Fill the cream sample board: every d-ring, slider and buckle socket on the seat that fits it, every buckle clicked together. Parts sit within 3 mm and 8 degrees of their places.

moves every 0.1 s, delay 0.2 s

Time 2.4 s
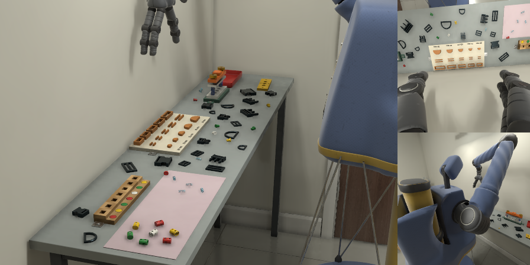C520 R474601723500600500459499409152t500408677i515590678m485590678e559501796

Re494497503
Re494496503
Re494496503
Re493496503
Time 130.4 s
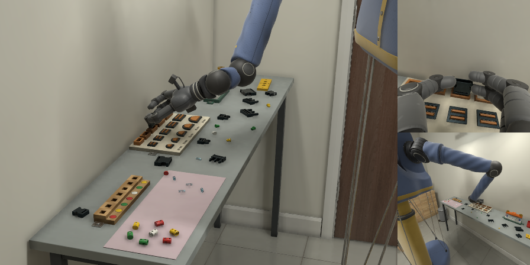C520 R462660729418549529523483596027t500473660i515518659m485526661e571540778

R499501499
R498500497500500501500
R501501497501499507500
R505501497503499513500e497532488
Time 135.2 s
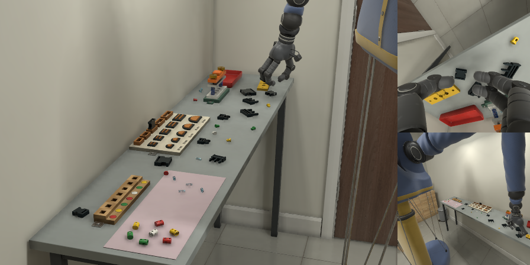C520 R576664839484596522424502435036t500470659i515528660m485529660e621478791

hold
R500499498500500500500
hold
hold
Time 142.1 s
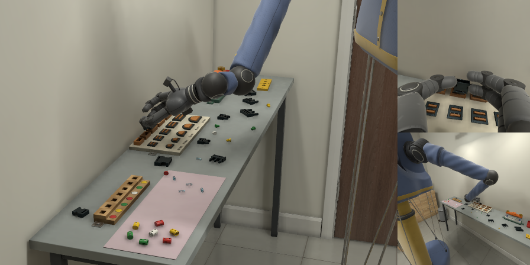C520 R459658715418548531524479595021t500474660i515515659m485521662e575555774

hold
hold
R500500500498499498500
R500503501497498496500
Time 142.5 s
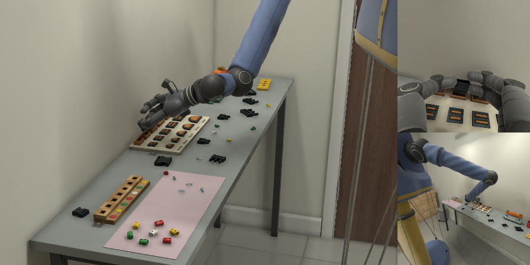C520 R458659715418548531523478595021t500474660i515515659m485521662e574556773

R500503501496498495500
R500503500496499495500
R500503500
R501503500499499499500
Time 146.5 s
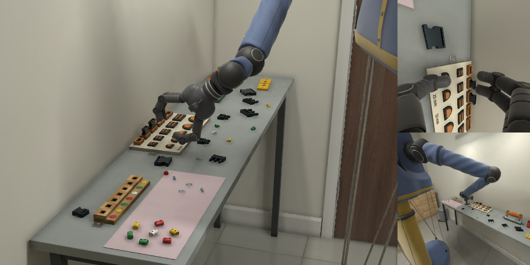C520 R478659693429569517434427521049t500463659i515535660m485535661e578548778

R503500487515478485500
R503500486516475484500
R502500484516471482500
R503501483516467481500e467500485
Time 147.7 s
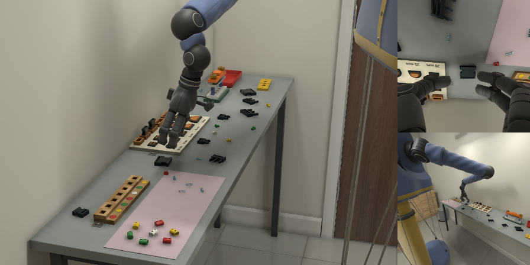C520 R483663672475597505479499402049t500463659i515535660m485535661e546546762

hold
R501499499500500500500
hold
hold
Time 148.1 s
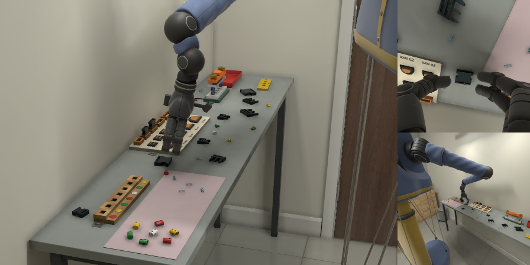C520 R483666670480598504492502400049t500463659i515535660m485535661e543547760

R501501499
R500505498
R500511498500501500500
R500515499
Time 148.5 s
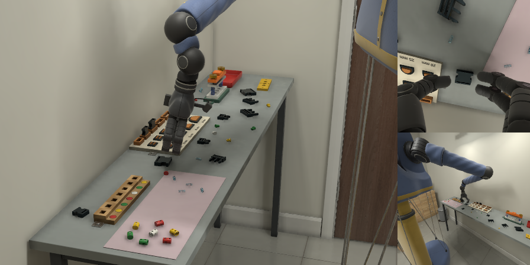C520 R483666670480598504492502400049t500463659i515535660m485535661e543547760

R500517499
R500515499
R501511499e500503499
R501505499t500504500i500495500m500496500
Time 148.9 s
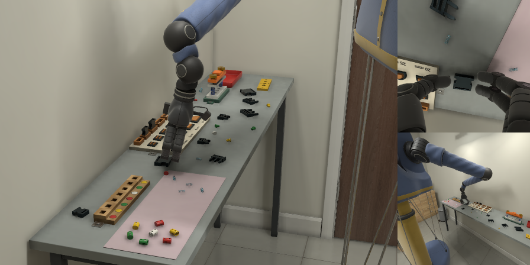C520 R482673669480598504491502400049t500463659i515535660m485535661e543551759

R501501499t500505500m500495500
Rt500505499
Rt500504499i500495499m500495499
Rt500502499i500499499m500499499
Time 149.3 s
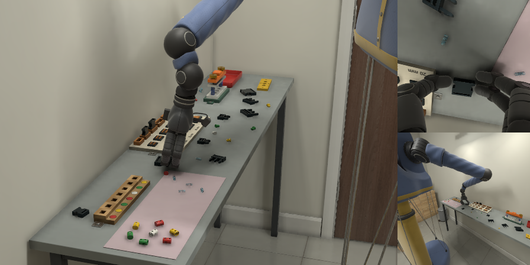C520 R482676670480598504491502400044t500466659i515532660m485532660e543552758

Rt500504499i500498499m500497499
Ri500499499
R501498499t500505499i500498500
R501497499t500505498m500496499
R500496499i500497499m500495498
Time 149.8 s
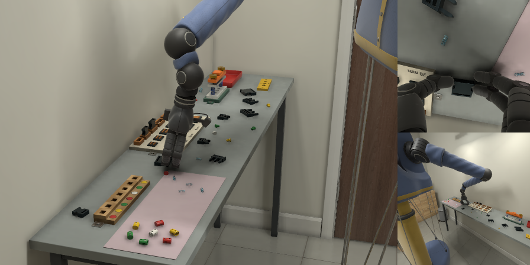C520 R482676670480598504491502400038t500469659i515529659m485531660e543552758

Rt500505497m500493497
R501497499500500498500t500506498i500497499m500492497
R502497499500501496500
R501495499498501491500t500507498i500498500m500491497
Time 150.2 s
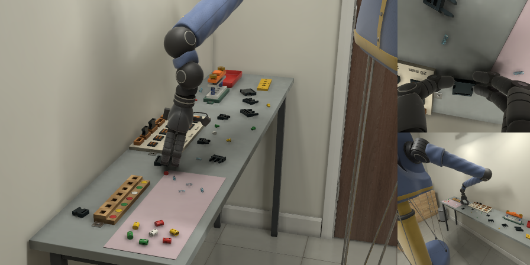C520 R482676670480598504491502400036t500470659i515526659m485532661e543552758

R501493498497502485500
R500491496496508484500t500508496i500498499m500489496
R499492494496515485500
R498495491497524490500
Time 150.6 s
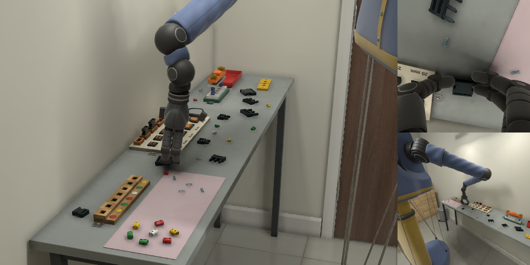C520 R483674669493600501489500401035t500471659i515524658m485532661e539551756

R496496490499531495500
R495498489500535498500e500505497
R494499489500536500500
R492499490500535500500
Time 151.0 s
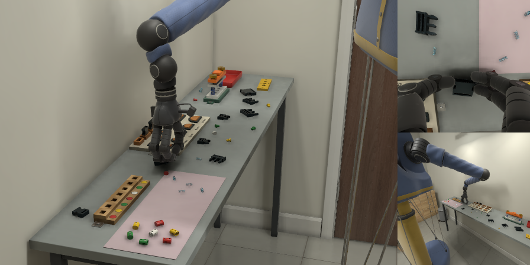C520 R482672666508600495456499410034t500471659i515523657m485532661e536553752

R490498492499536500500
R491497496495537499500
R493495499489536498500
R495493503482536499500e539498530
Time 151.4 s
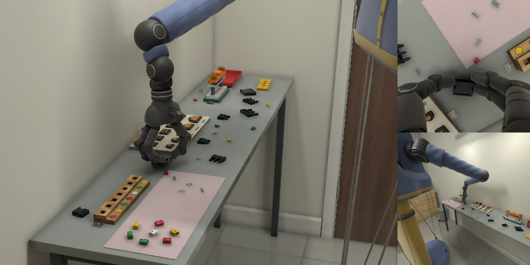C520 R478672661505599491415499447034t500471658i515522657m485532661e537556751

R497493506477535501500e553495538
R499492508476532503500e560494539
R500493509477527506500e559493534
R501494509477521508500
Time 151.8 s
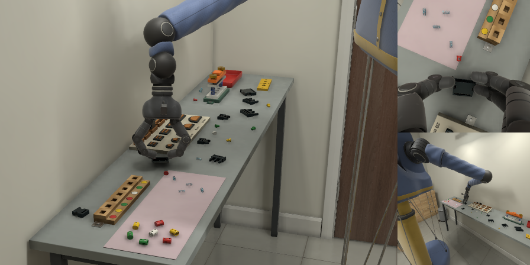C520 R475670662496594467400496501034t500471658i515522657m485532661e552556762

R502494509478515510500
R503493508483508509500
R503489505489503506500
R502485501494501504500
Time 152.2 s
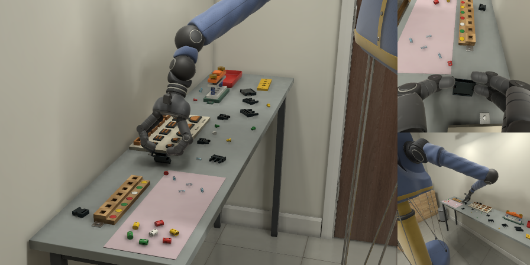C520 R474668665474578443406494535034t500471658i515522657m485532661e574553774

R502484499
R502486499
R501490500
R501494500t500507498i500499500m500487495
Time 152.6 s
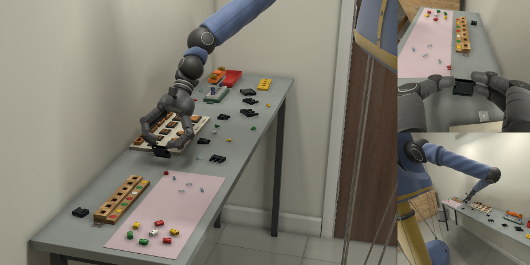C520 R475662667468570436408492538034t500471658i515522657m485532661e580550778

R501497499
hold
hold
Ri500501501m500489496
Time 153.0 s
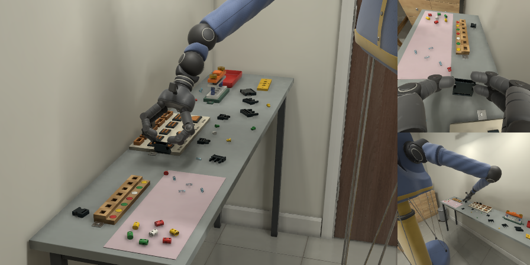C520 R475660667468570436408492538034t500471659i515522657m485532661e581548779

R501498502500502500500t500506498m500490496
R502497508501505500500
R503495521503512501500t500505498
R503493534504519502500i500501500
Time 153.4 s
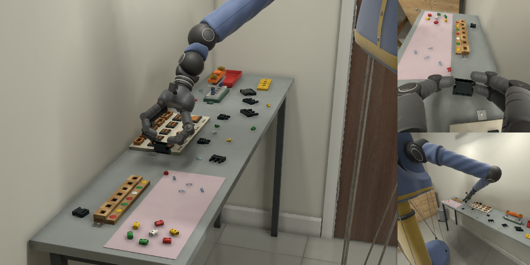C520 R475660667467570436408492539034t500471659i515522658m485532661e581548779

R504491546504526503500
R505490553504531504500
R505490556502533506500e523472512
R504491557501533507500
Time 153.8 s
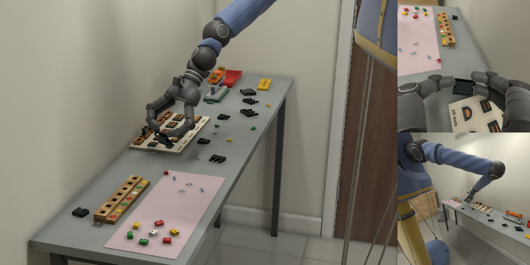C520 R475657682450572451422488562034t500471660i515523658m485532661e591540784

R504491556501532509500
R504491556500532511500
R503492556500532513500
R502494556499531514500
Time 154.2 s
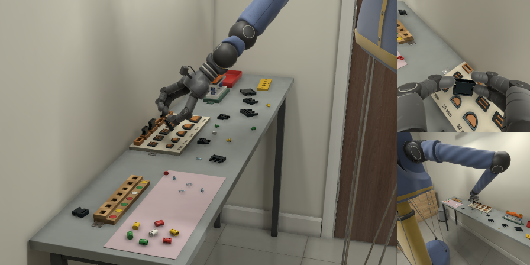C520 R476653708427566483462482591034t500471660i515523658m485532661e599530788

R497500553499528515500
R490505547499523514500
R485512534500516510500
R482515521501510507500e492533488
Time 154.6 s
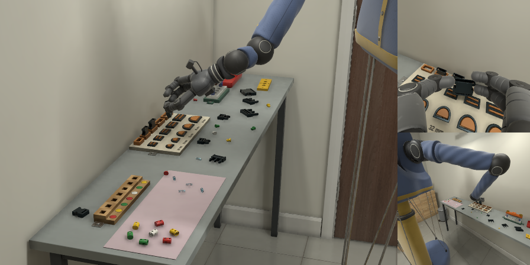C520 R475651734416551516508482598034t500471660i515523658m485532661e602536787

R486512510
R491506503
R497502500
hold
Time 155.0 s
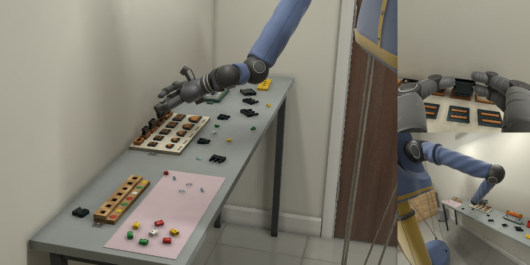C520 R468656745415543530525484595034t500471660i515523658m485532661e600548783

hold
hold
R499500500499501498500
R498502500498500496500
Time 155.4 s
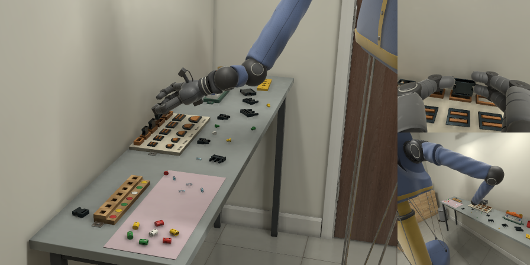C520 R467657746415542530526484595034t500471660i515523658m485532661e600549783

R499503500498500495500
R499502501498500496500
R500502500498500497500
R500502499
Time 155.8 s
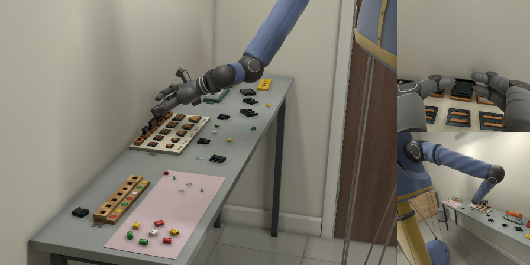C520 R466659746417547530526485595034t500471660i515523658m485532661e599547783

R499501498500500500500
R498500498501499502500
R501501497502499510500e507525492
R507502497503499517500e514543485
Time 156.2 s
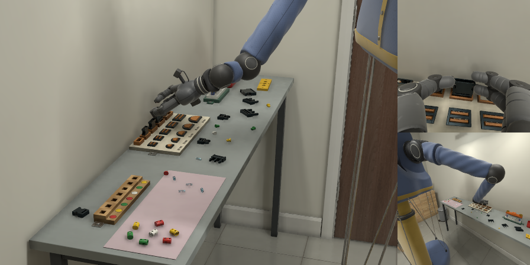C520 R465661746418549529525486596034t500471660i515523658m485532661e599547783

R511503499503500518500e512543483
R511503500500500516500
R507502500499500511500
hold
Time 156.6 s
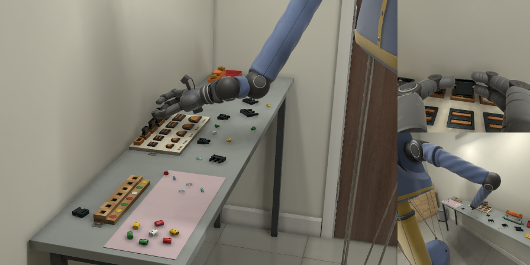C520 R467662746410532529526488596034t500471660i515523658m485532661e603560779

hold
hold
R502499499
R502500499t500505498m500492497
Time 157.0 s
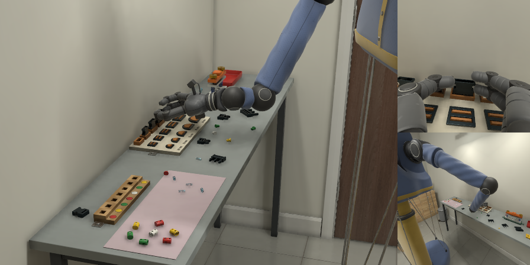C520 R468662746407524528527492596034t500471660i515523658m485532661e604565776

R501501500t500502499m500497499
Rt500499500i500501500m500501500
R501499499t500498500i500502500m500503500
Rt500496500i500504500m500504500
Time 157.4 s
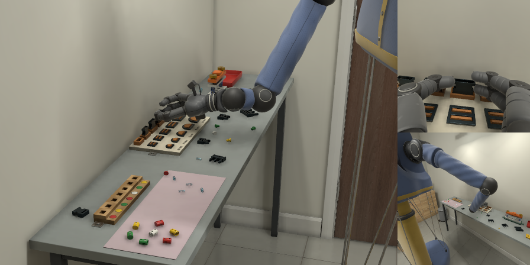C520 R469663746407524528527492596035t500470660i515523658m485532661e604566776

R505496498t500493500i500509501m500507504
R511492496i500509502m500502501
R523485492501500500500i500507502m500500499
R532480488503499498500t500502499i500501501m500495497
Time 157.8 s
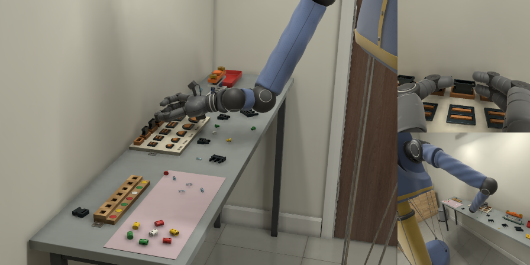C520 R469663746407524529527492596042t500467660i515527659m485535662e605566776

R532482484510495493500t500501500i500498500m500499501
R527487482519492488500t500504499i500495499m500498501
R520494479527487483500t500499500i500499500m500500499
R515498478532483479500t500503499i500498499m500497498
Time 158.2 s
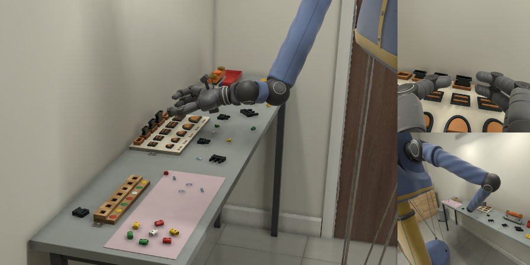C520 R481656741408527527524483596046t500465659i515532660m485534661e608558780

R513499478535480477500t500501500i500502500m500498498
R513500477535477477500t500501500
R513500477533475478500e491469509
R513500477532473479500
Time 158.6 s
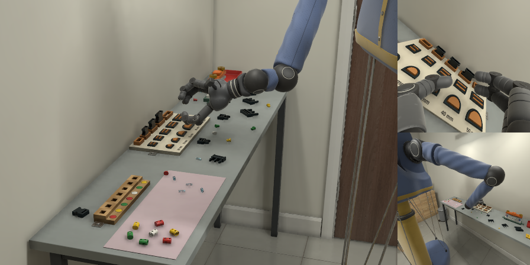C520 R488656732412542523490438578042t500467659i515530659m485533661e607548784

R513500477531471480500
R513500477530469480500
R513500478528468481500
R512499478527466481500
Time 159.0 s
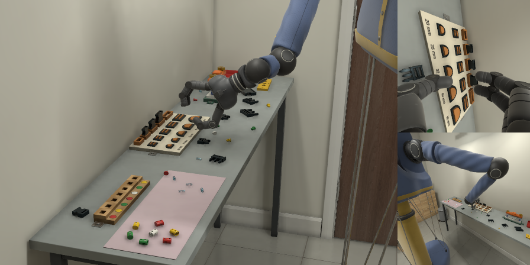C520 R494657722421559516446420527043t500467659i515532660m485532660e605537787

R512500477526464482500
R513500478524463483500
R513501478522462484500
R512500478520461485500
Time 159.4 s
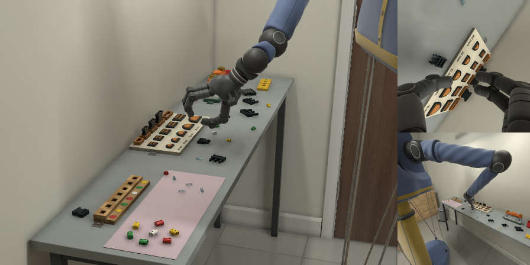C520 R500658712433574508430441461043t500467659i515532660m485532660e602529789

R511500478519459486500
R512501478517458487500
R512501477515457488500
R512501477514456489500
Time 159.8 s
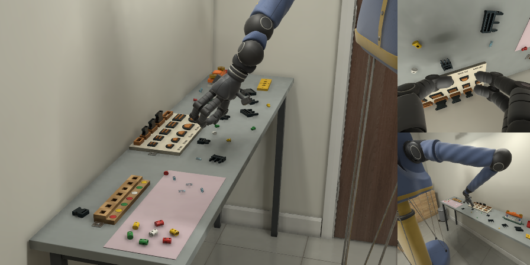C520 R506660702448586499460475412043t500467659i515532660m485532660e599528789

R512501478512456490500
R511502477510455490500e479513493
R511502477508455491500
R511501478505456492500
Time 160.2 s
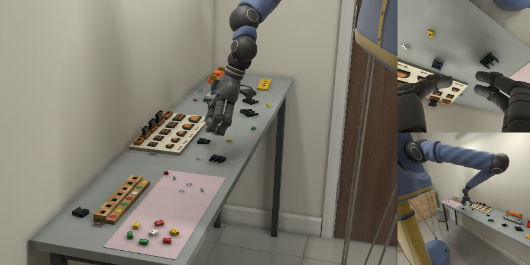C520 R511661692466593491524499403043t500467659i515532660m485532660e593533787

R510503481503462494500
R508504484502470496500
R505506490501481497500
R503507495500491498500
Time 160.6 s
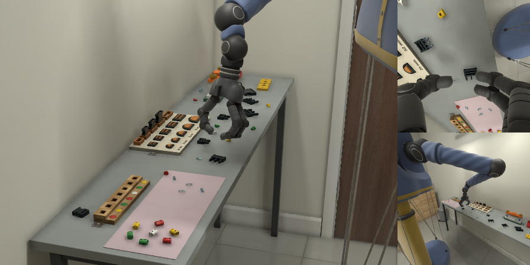C520 R517663683484597483578502437043t500467659i515532660m485532660e585539783

R501505498
hold
hold
hold
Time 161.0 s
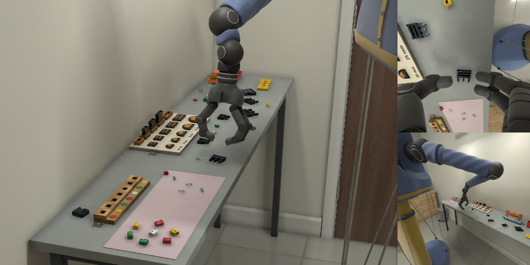C520 R518666681490598482588500453043t500467659i515532660m485532660e582542781

R501501498
R501504498
R501510498
R501516499
R501518499
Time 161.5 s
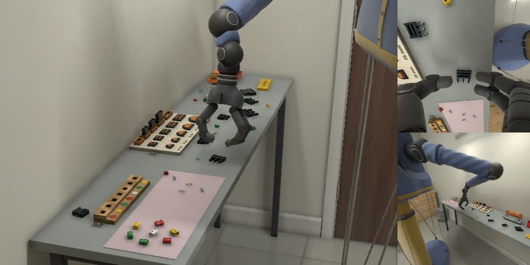C520 R518667680490598482588500453043t500467659i515532660m485532660e582543781

R501516499
R501511499
R501506499
hold
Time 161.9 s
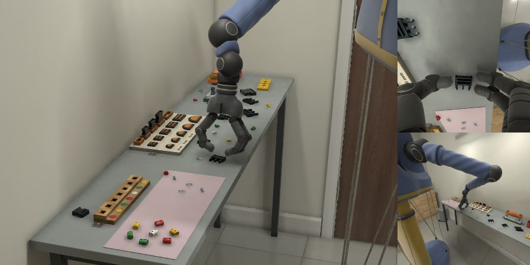C520 R518675680491598482588500453043t500467659i515532660m485532660e582547779

hold
Rt500505500i500496501m500496500
R501499499t500506500i500490501m500495500
Ri500495500m500495500
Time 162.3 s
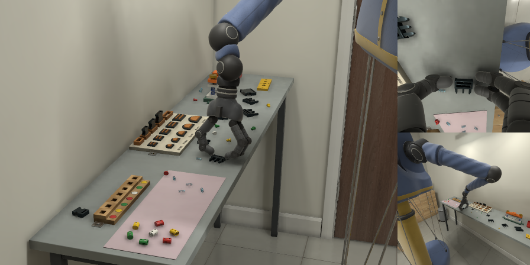C520 R518677680490598482588500453043t500467659i515532660m485532660e582548779

Rt500503500i500495500m500495500
Rt500502500i500497500m500495500
Rt500499499i500498499m500499499
Rt500500499i500498499m500498499
R500498499t500503498i500497498m500496498
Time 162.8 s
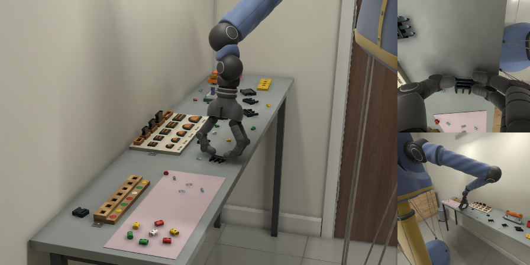C520 R518677680490598482588500453031t500472659i515524660m485527661e582548779

R501497499i500497499
R501497499m500496499
R501496499t500504499i500498500m500495499
R501494499t500505499i500498500
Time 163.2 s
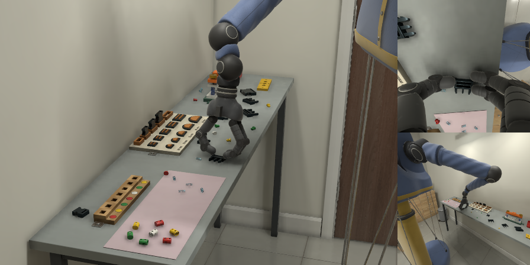C520 R518676680490598482588500452029t500472658i515521659m485527660e582548779

R501490499t500505498i500497500m500493498
R500482499t500506498m500492497
R500476499i500497499m500491496
R501480499t500507497i500497499m500490496
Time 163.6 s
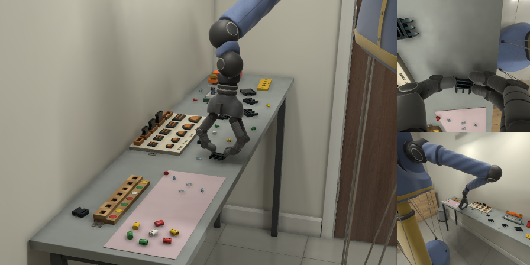C520 R518673680490598482588500453027t500473658i515518659m485527661e582547779

R501488499t500508497m500489496
R501494500i500498500
hold
Rt500506497m500490496
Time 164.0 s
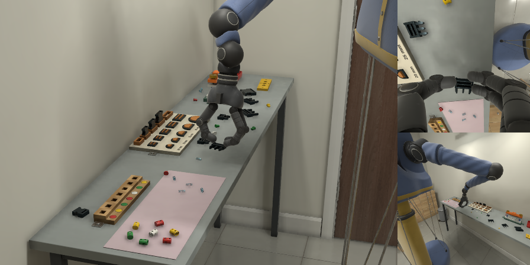C520 R518666680490598482588500452025t500474659i515515658m485527661e582544781

R501499498t500504498i500501500
Ri500502501m500491497
Rt500502499i500503501m500492497
Ri500503501m500493497
R501499499t500502499
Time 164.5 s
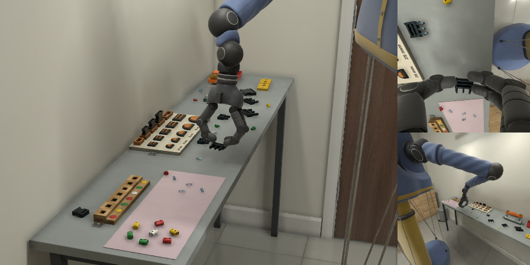C520 R518666680490598482588500452025t500474659i515516658m485527662e582543781

hold
hold
R500492500500504501500t500505498i500499500m500492497
R498486502500509501500t500511495i500494498m500488495
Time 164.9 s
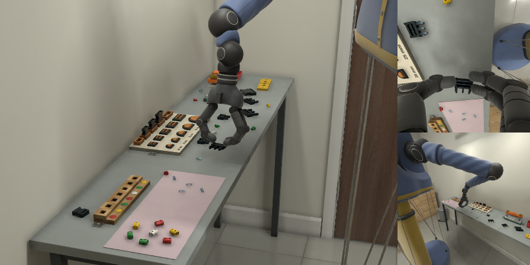C520 R518666680490598482588500452027t500473659i515518659m485527661e582544781

R495485506500519502500t500515493i500491496m500484493
R491488510499530504500
R488490513496539506500t500515492i500494497m500481491
R487492514494544507500t500515493i500496499m500479490e516483509
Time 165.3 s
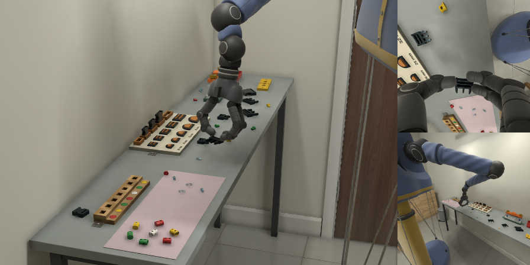C520 R516662682484597484575502434023t500475659i515512657m485528662e584541782

R487492515492546508500t500515492m500478489e515483508
R485491515490546510500t500516492i500497500m500477489
R485492516488545511500t500517491i500497499m500476488
R485492516485544512500
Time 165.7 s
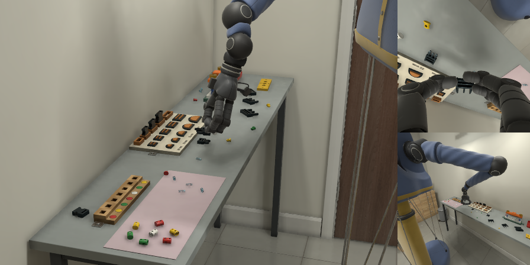C520 R509658689465593491517497402020t500476659i515507655m485529663e589535785

R486492516483543513500t500515492i500499500m500477489
R486493516481542514500t500513493i500502501m500478489
R486493515479540515500t500512494i500503502m500479490
R486492515478539516500t500511495i500504502m500480491
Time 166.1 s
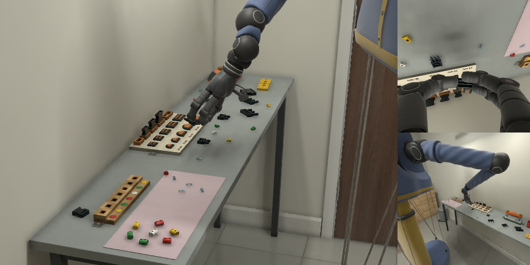C520 R501655697447585500455471415018t500477660i515505654m485529663e596531787

R485492516476538517500t500510495m500481491
R485493516474537519500t500509495
R485494516473535520500e505521496
R486494516472533520500i500501501
